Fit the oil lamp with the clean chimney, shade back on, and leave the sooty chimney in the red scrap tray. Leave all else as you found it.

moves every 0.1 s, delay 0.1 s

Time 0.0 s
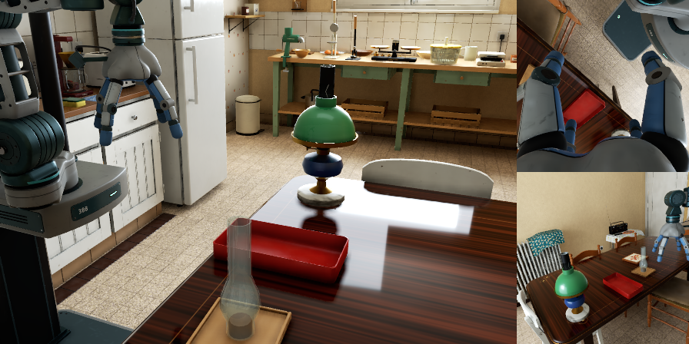C520 R438559477500600500538500593160t500407658i593500658m500593658r407500658e370503482

hold
R500498500
R500491500e500491500
R500483500e500482501
R500475500e500476498
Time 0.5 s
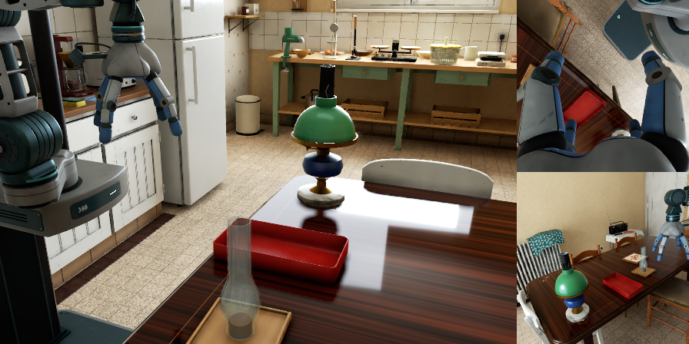C520 R438556477500600500538500593160t500407658i593500658m500593658r407500658e370500482

R500471500e499475494
R499471500e498476495
R500474500e498477498
R501475500e499477500
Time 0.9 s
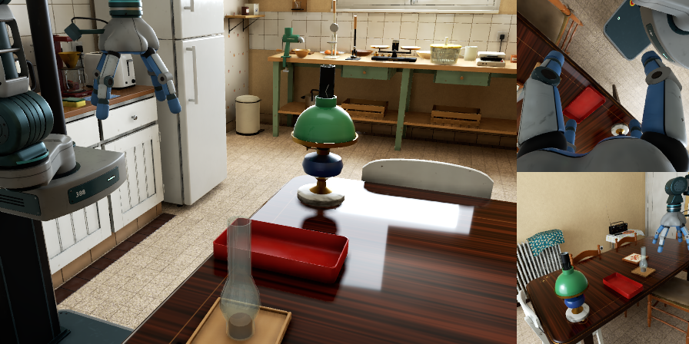C520 R438545477500600499538501593160t500407658i593500658m500593658r407500658e370489480

R500477500e501477502
R500481500e502478507
R500489500e502486508
hold
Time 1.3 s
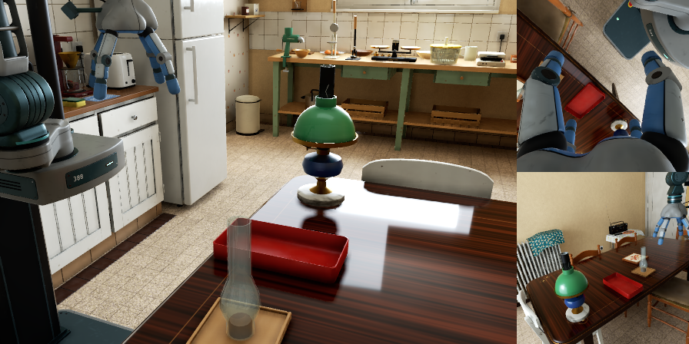C520 R438537477500600500538500593160t500407658i593500658m500593658r407500658e370481482

hold
hold
hold
hold
B504500503
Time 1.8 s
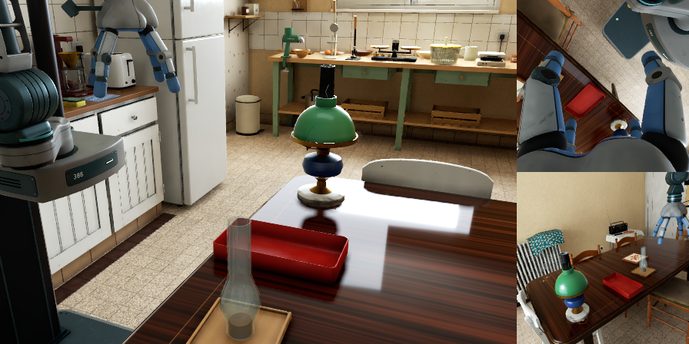C520 R438537477500600500538500593160t500407658i593500658m500593658r407500658e370481482

B515500512
B530501524
R504501500 B543501536
B552502542
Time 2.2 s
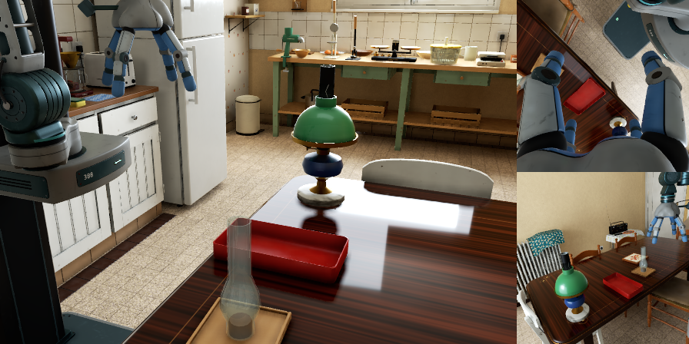C520 R452537479500600500532500595160t500407658i593500658m500593658r407500658e384481479

B557502546
B558503547
B555502544
B547502537
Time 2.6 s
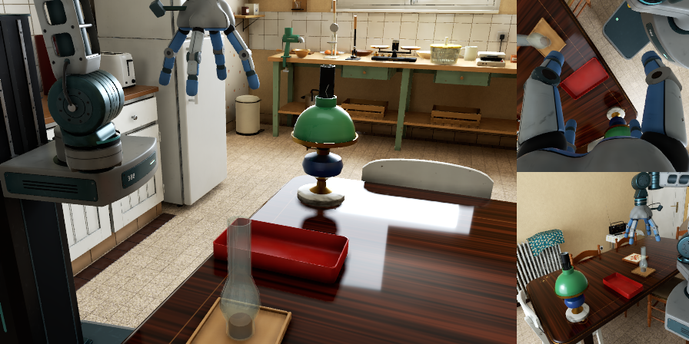C520 R481537485500600500518500598160t500407658i593500658m500593658r407500658e414481476

B536501527
B522501517
B509500505
R497499499
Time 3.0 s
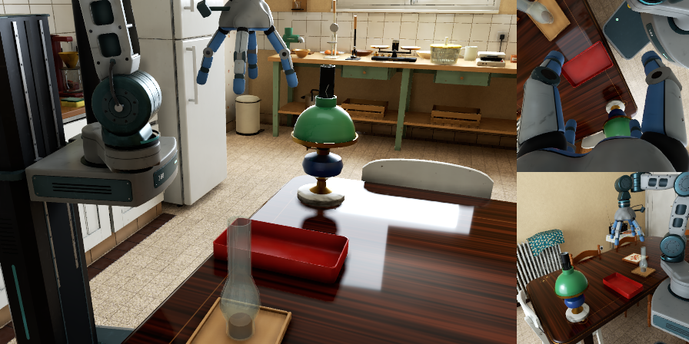C520 R493537489500600500513500599160t500407658i593500658m500593658r407500658e426481476

hold
R500500500
hold
hold
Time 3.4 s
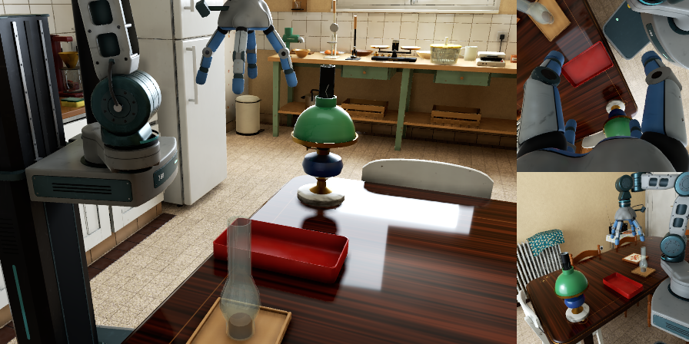C520 R493537488500600500513500599160t500407658i593500658m500593658r407500658e426481476

hold
hold
R507498508t500508500i492500500m500492500r508500500e510498496
R513497516t500512500i488500500m500488500r512500500e518498492
R515498518t500511500i489500500m500489500r511500500e512499493
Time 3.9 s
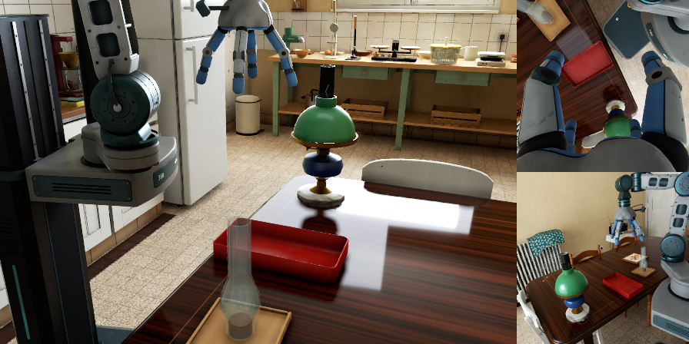C520 R494536490500600500513500599159t500411658i590500658m500589658r410500658e430480474

R510498514t500511499i490500499m500490499r510500499e502500497
R507497511t500511500i489500500m500489500r511500500
R507496510t500511500i489500500m500489500r511500500
R509496511t500512500i488500500m500489500r511500500
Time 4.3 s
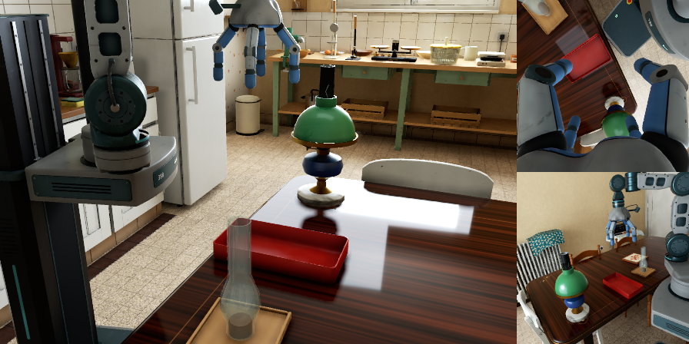C520 R498536496500600500513500599131t500426658i576500658m500576658r424500658e432480474

R508496512t500511500i489500500m500489500r511500500
R508497512t500511500i489500500m500489500r511500500
R514496517t500512500i489500500m500489500r511500500
R524494529t500512500i489500500m500489500r511500500
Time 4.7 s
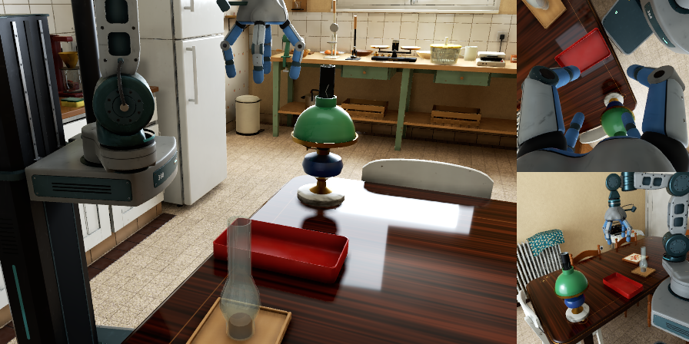C520 R502535501500600500513500599105t500440658i563500658m500563658r437500658e437480476

R532492541t500512500i489500500m500489500r511500500
R535491546t500506500i488500500m500488500r512500500
R535491546t500505500i489500500m500489500r511500500
R535492545t500504500i494500500m500495500r505500500
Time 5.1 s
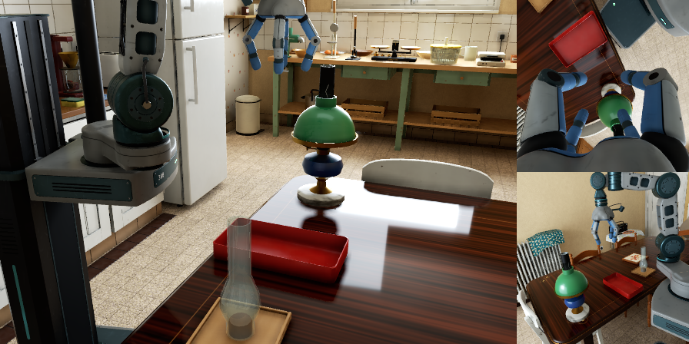C520 R515531518499600500513500599080t500452658i550500658m500550658r450500658e454481488

R535494545t500503499i496500499m500496499r504500499
R535494545t500511497i485500496m500485496r515500496
R536494545t500501500i499500500m500498500r502500500e545516540
R536495545e545519543
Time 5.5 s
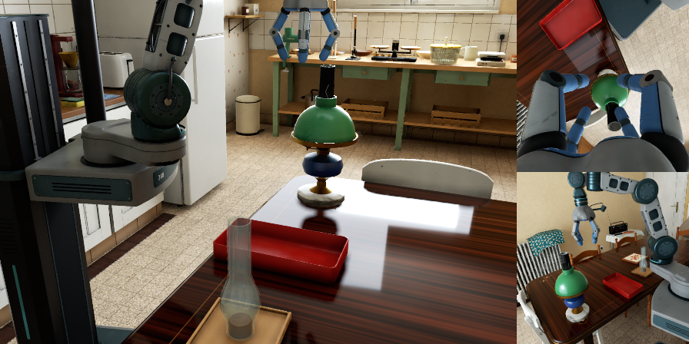C520 R529528536499600500513500599062t500459656i540500656m500540656r460500656e473486504

R533497541e541519542
R528499535
R521500525t500499500
R512502514
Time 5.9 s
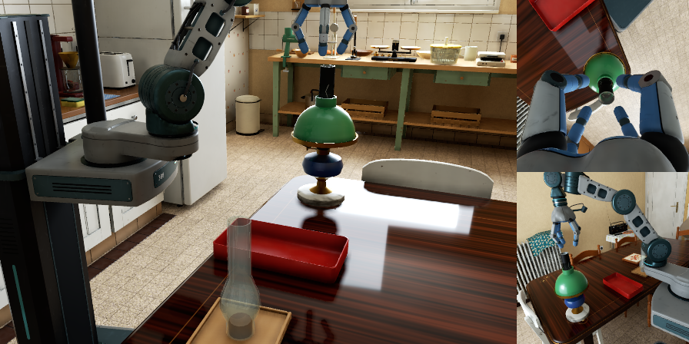C520 R541527553499600500513500599069t500456657i544500658m500544658r456500658e487493520

R505502505
hold
R501500499
hold
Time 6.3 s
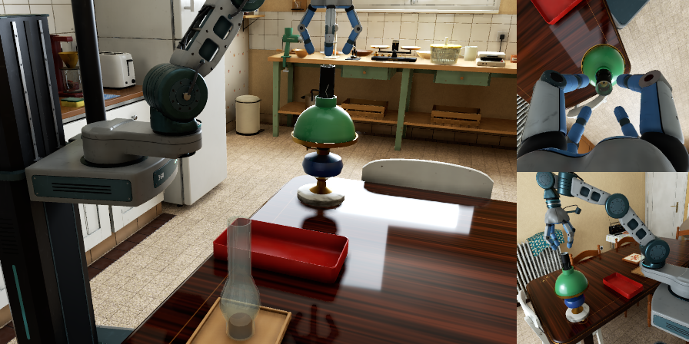C520 R544528555500600500513500599069t500455657i544500658m500544658r456500658e488494521

hold
R500500500
hold
R500501500
R499508501
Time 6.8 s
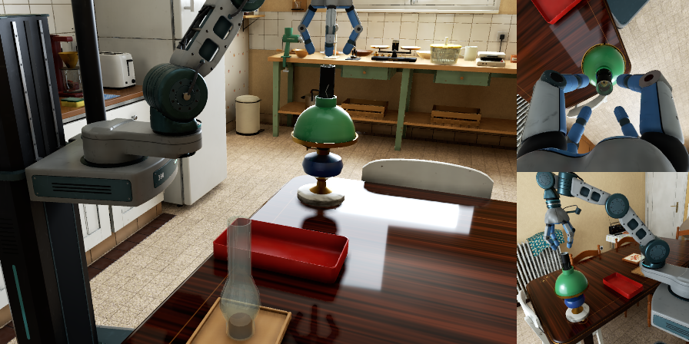C520 R544528555500600500513500599069t500455657i544500658m500544658r456500658e488494521

R499516502
R499526502
R500534501
R500538500
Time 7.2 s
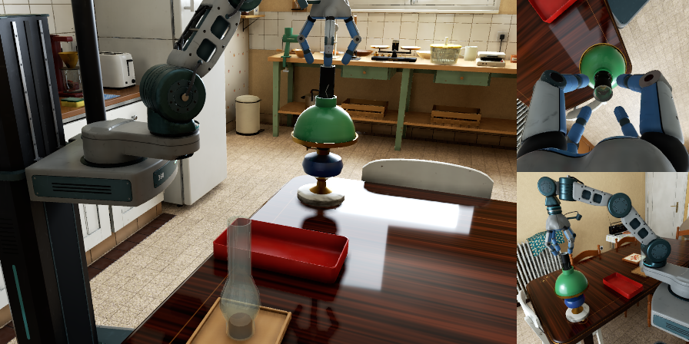C520 R544538556500600500513500599070t500455657i544500658m500544658r456500658e486494518

R500538500
R500538500
R500537500
R499530500
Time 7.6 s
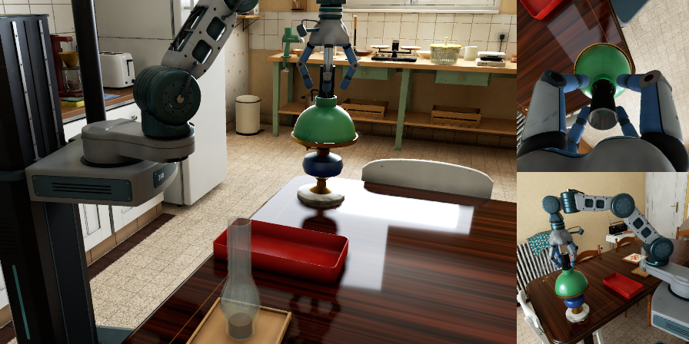C520 R544554556500600500513500599070t500455657i544500658m500544658r456500658e485495515

R499522500
R500512500
hold
hold
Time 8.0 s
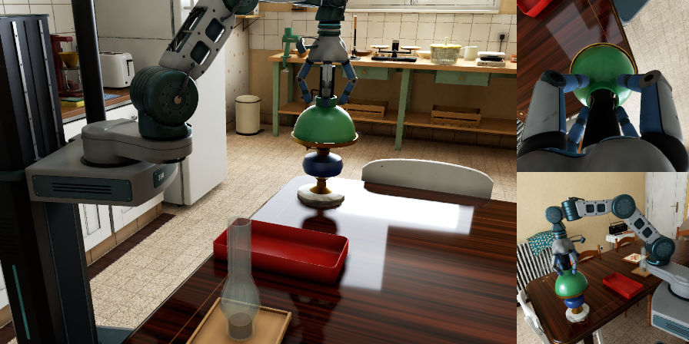C520 R544560556500600500513500599070t500455657i544500658m500544658r456500658e485496515

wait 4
R500499499
hold
hold
hold
Rt500505500i495500500m500495500r505500500
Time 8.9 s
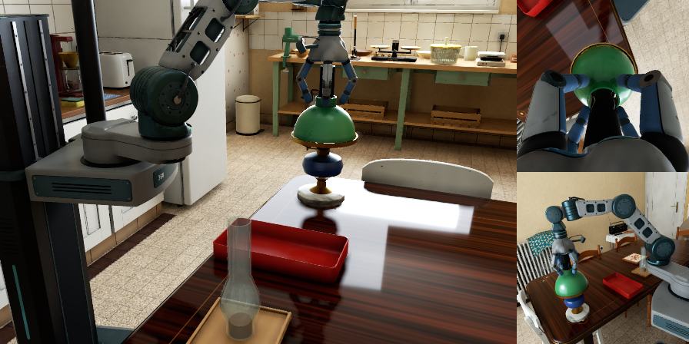C520 R544560556500600500513500599070t500455657i544500658m500544658r456500658e484495514

Rm500494500r506500500
Rt500505500i494500500
Rt500505500i494500500m500494500r506500500
Rt500505500i494500500m500494500r506500500
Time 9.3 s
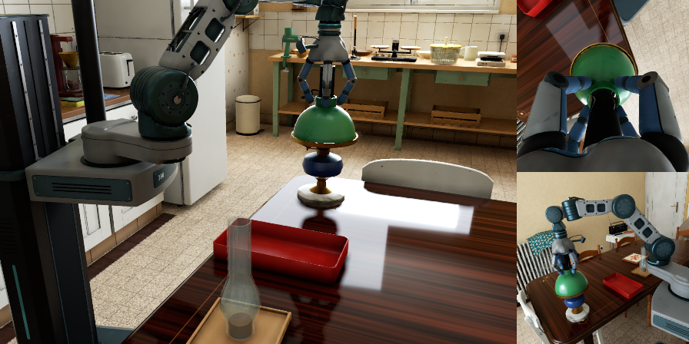C520 R544560556500600500513500599058t500461657i538500658m500538658r462500658e484495514

Rt500505500i494500500m500498500r506500500
Rt500505500i494500500m500500499r500500499
Rt500505500i499500499m500500499r500500499
Rt500501499i496500498m500495498r505500498
Rt500506497i487500495m500485495r516500495
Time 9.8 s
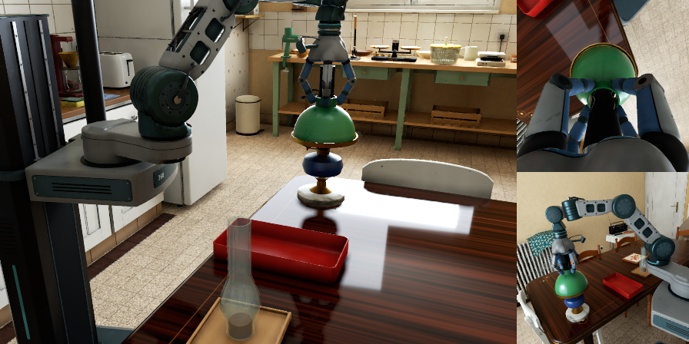C520 R544560556500600500513500599050t500467657i534500657m500536657r464500657e484495514

Rt500512495i478500492m500477492r524500492
R500500500t500514494i475500490m500474490r526500490
R500499500
R500490500t500513495
R500479500
R500473500
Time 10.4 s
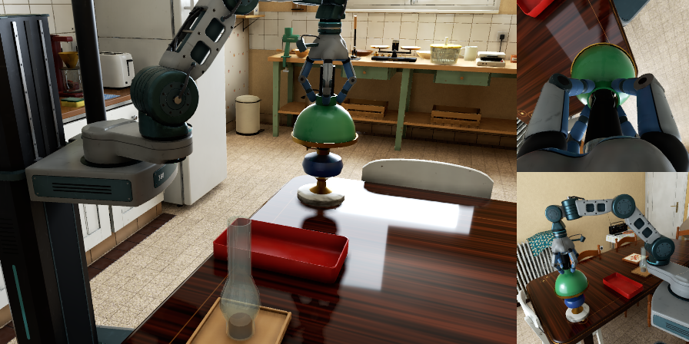C520 R544556556500600500513500599049t500468656i533500657m500536657r465500657e484495515

R500472500e498492507
R501472500e495486514
R500473501e490479520
R499477501e487479522
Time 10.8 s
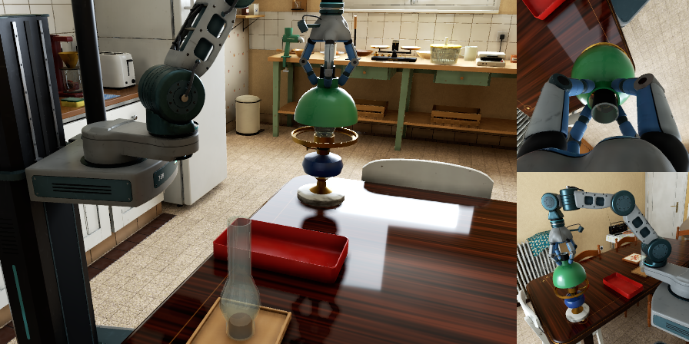C520 R544545556500600500513500599049t500468656i533500657m500536657r465500657e483490519

R497481501e488485518
R497482500e493493512
R498480499e499498507
R500469499e503501506
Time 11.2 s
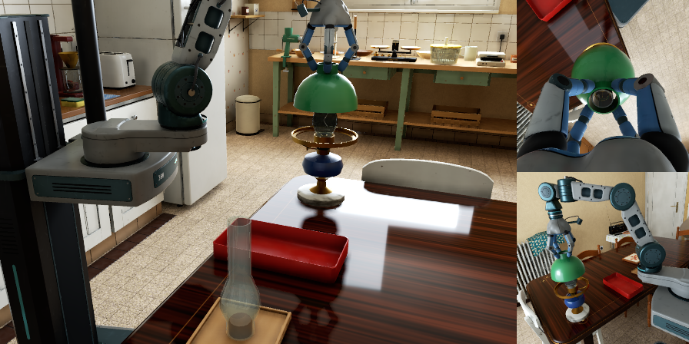C520 R544537556500600500513500599049t500468656i533500657m500536657r465500657e480486525

R501456499500500498500e507503508
R500447496502500494500e503501505
R500445492504500489500e495498498
R503449482504500487500e494497491
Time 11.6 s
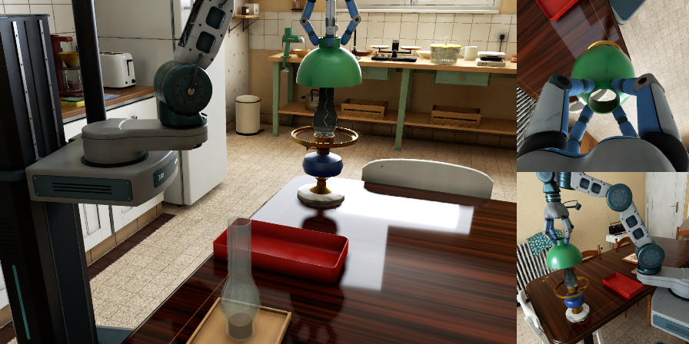C520 R544517555508600503513496599049t500468656i533500657m500536657r465500657e481486526

R507458473502500488500i476501490r525501490
R513474462500500492500i476501490r525501490
R518489453499500496500i476501490r525501490
R520504449498501500500i476501490r525501490
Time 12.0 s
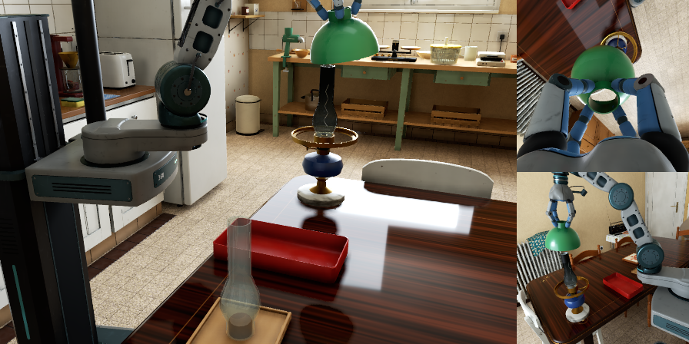C520 R549505540521598504512493599049t500468656i533500657m500536657r465500657e482486520

R520515449497501502500i476502490r525502490
R519525454497500505500i476502490r525502490
R517533458498500507500i476502490r525502490
R516540463499500510500i476502490r525502490
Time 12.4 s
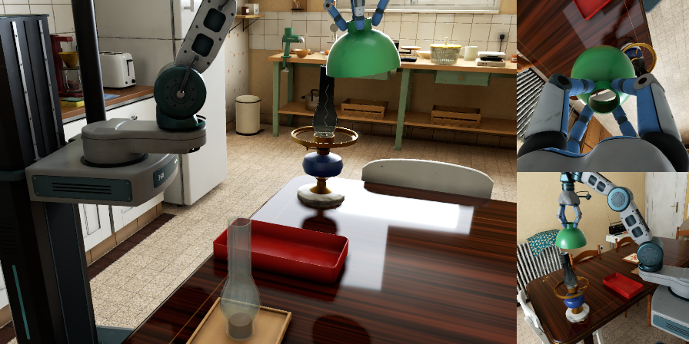C520 R557515520514599501512497599049t500468656i533500657m500536657r465500657e488489511

R514545469499500511500i476502490r525502490
R512549475499500509500i476502490r525502490
R509551479499500506500i476502490r525502490
R506552482i476502490r525502490
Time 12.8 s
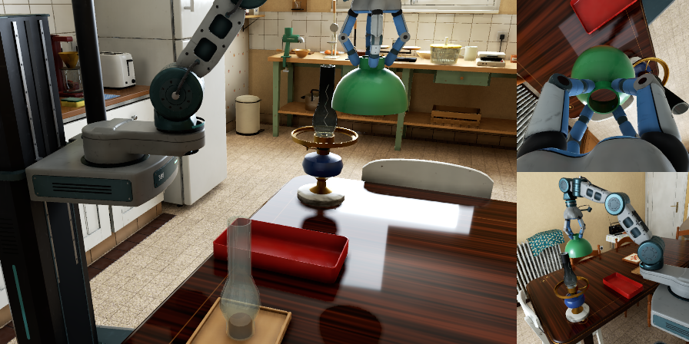C520 R562535509500600500512500599049t500468656i533500657m500536657r465500657e493493505

R505553485i476502490r525502490e494496492
R504555488i476502490r525502490e495498494
R503555491i476502490r525502490e499500494
R502555493i476502490r525502490
